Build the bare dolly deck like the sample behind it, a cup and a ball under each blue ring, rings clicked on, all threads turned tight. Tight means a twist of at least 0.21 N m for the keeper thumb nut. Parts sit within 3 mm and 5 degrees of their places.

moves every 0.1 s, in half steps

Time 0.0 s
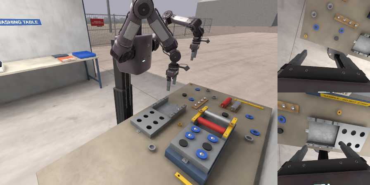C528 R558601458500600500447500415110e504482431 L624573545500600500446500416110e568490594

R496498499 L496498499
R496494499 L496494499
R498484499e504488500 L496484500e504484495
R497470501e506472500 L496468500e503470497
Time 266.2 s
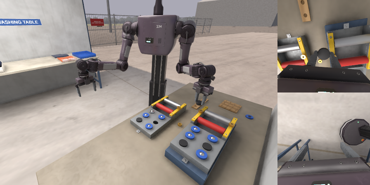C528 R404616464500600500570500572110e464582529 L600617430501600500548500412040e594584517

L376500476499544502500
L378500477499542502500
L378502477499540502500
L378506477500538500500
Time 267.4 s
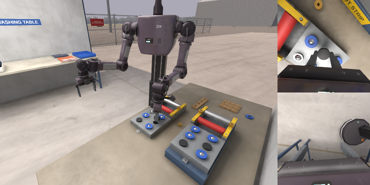C528 R404616464500600500570500572110e464582529 L529638417501600500481500402040e581585491

L490510498
hold
hold
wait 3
L504500500
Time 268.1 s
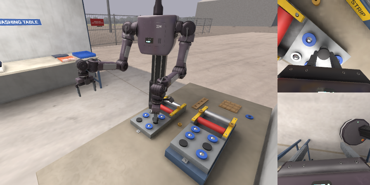C528 R404616464500600500570500572110e464582529 L527640416500600500479500402040e579585491

hold
hold
hold
L504506501
L504514501
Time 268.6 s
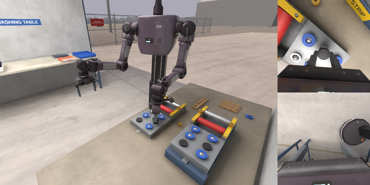C528 R404616464500600500570500572110e464582529 L528640416500600500479500402040e580585491

L501520503
L501524503
L502522501
L501522503
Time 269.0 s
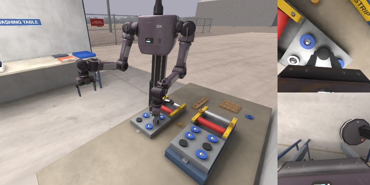C528 R405616464500600500570500572110e464582529 L528645416500600500479500402040e579585491

L500516500
L500516500
L500516500
hold
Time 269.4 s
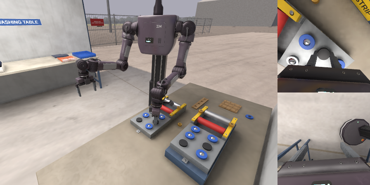C528 R404616464500600500570500572110e464582529 L528645416501600500480500402040e579584490

hold
L499508502499500502505
L501502503499500502513
hold
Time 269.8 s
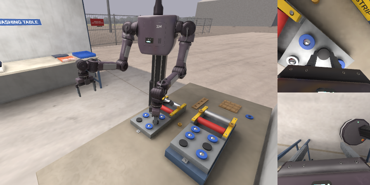C528 R404616464500600500570500572110e464582529 L528645416501600500480500402040e579585490

hold
L499500502
hold
hold
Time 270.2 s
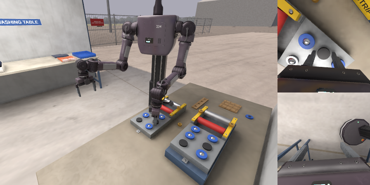C528 R404616464500600500570500571110e464582529 L528646416500600500479500402053e579585491

L504496501
L506482500
L513462501500498500507
L533434504500496500500
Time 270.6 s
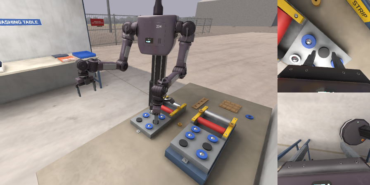C528 R404616464500600500570500572110e464582529 L529640416500600500480500402053e580585491

L557414508500492500500
L588414511500486500500e527504528
L611424514502480501500e528504537
L624450517502476501500e531502540
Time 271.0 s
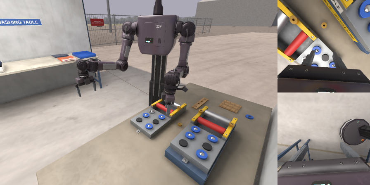C528 R404616464500600500570500572110e464582529 L549622419499600500492500400060e586586498

L627474516501474498500e529502542
L627490516501470498500e522500541
L627496516501468498500
L627500516501466498500
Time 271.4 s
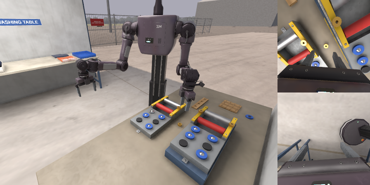C528 R404616464500600500570500572110e464582529 L576620422500600500515500401060e591586508

L627500516500464500500
L627500516500464500500
L627502516501464498500
L625500516501462498500
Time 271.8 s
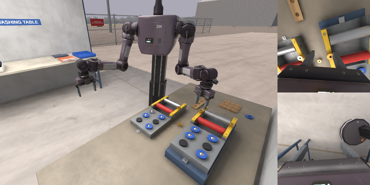C528 R404616464500600500570500572110e464582529 L604620425500600500541500409060e591585512

L627500516500462500500
L627504516500466500500
L625508516501468498500
L625516516501468498500
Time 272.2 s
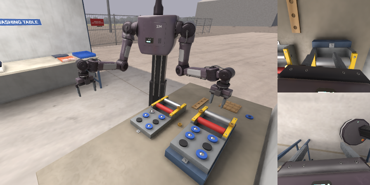C528 R404616464500600500570500572110e464582529 L631621429500600500563500423060e592586508

L627528516501470498500
L627540516499474497500
L625550516499478497500
L625556516500480500500
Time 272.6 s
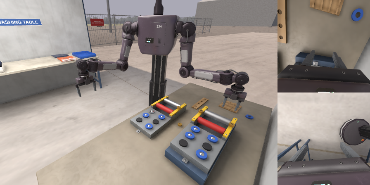C528 R405616464500600500570500572110e464582529 L658631432500600500577500436060e596585499

L625556516500480500500
L625554516499482497500
L625550516499486497500
L615542514501488498500
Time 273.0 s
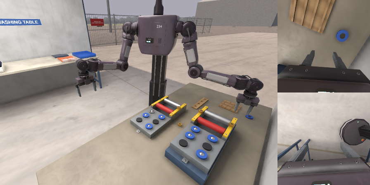C528 R405616464500600500570500572110e464582529 L685642435499600500584501446060e609581486

L603536513501490498500
L584528512499494497500
L564520508498496499500
L543512506
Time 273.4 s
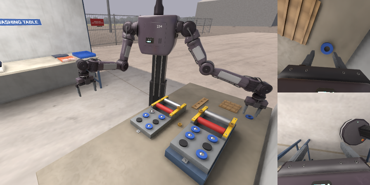C528 R405616464500600500570500572110e464582529 L702648437499600500587501450060e624572478

L526506504499498497500
L511502504
hold
hold
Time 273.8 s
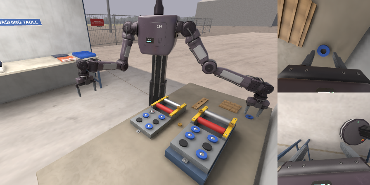C528 R405616464500600500570500572110e464582529 L705649438500600500587500451060e627569477

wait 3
L497498503
hold
L497498503
hold
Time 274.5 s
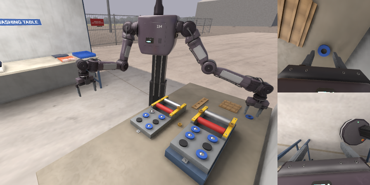C528 R405616464500600500570500572110e464582529 L704649438500600500587500451060e627570477

hold
hold
L502510505
L502522505
L500524504
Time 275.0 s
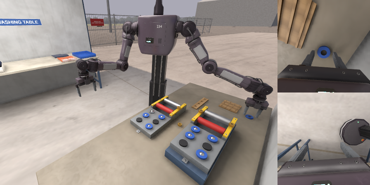C528 R405616464500600500570500572110e464582529 L705652438500600500587500451060e628569477

L499518504
L499508502500500500500
hold
hold
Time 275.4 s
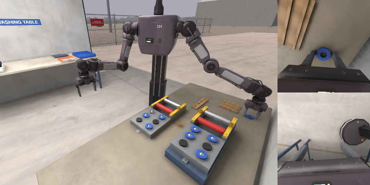C528 R405616464500600500570500572110e464582529 L705654438500600500587500451060e629568476

L499498504500500500476
hold
hold
hold
hold
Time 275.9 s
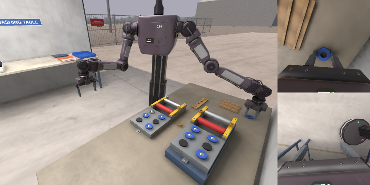C528 R405616464500600500570500572110e464582529 L705654438500600500587500451046e629567476

hold
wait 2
L491480501
L481458499500502500500
L457434494500508500500
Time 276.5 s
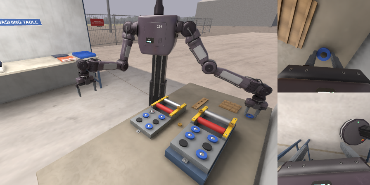C528 R405616464500600500570500572110e464582529 L704652438500600500587500451046e626571477

L434416489500512500500
L405406484500514500500
L385404480501518503500
L376414481501522503500
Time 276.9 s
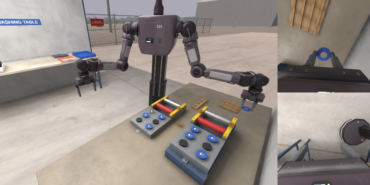C528 R405616464500600500570500572110e464582529 L684631434501600500581499441046e611580486

L376426483501524503500e449524546
L374452486501526503500
L375474489499526502500
L374490491499528502500
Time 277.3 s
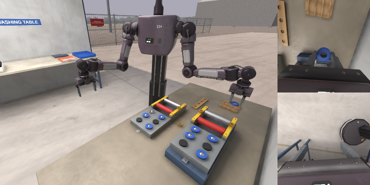C528 R405616464500600500570500572110e464582529 L657620430500600500568500427046e600585497

L374498493500532500500
L372500496502534501500
L373500499501534503500
L376500502499538502500
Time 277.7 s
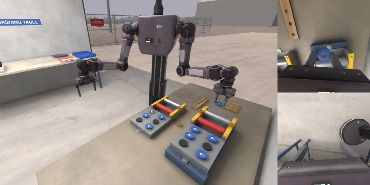C528 R404616464500600500570500572110e464582529 L629619428500600500549500413046e592586508

L376500504500540500500
L375502506500542500500
L376502509499544502500
L375500510501546503500
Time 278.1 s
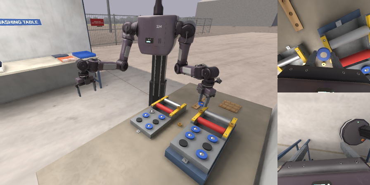C528 R404616464500600500570500572110e464582529 L602619429501600500519500402046e590585517

L376500513502548501500e501496513
L377502516500550500500e504498506
L376502519499552502500e514500497
L377500522499550502500
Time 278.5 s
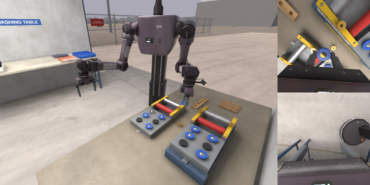C528 R404616464500600500570500572110e464582529 L574619432501600500482500402046e593584519

L379502523499550502500
L380510525502548501500
L379522527502546501500
L388544526500542500500
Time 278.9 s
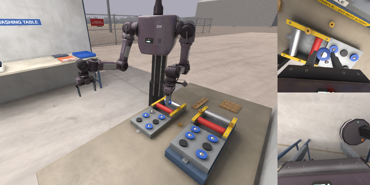C528 R404616464500600500570500572110e464582529 L550620437500600500452501412046e594585513

L399562526499538502500
L419566526499530502500
L438558520499522502500
L460542514500514500500
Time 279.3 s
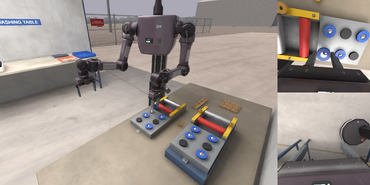C528 R404616464500600500570500572110e464582529 L528634443500600500430500429046e591586507

L477526508500508500500
L490512503
hold
hold
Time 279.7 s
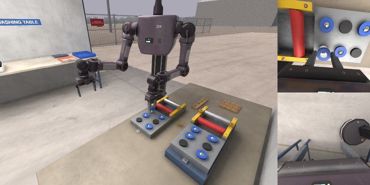C528 R404616464500600500570500572110e464582529 L524638444500600500428500431046e590586506

hold
hold
hold
L506500500
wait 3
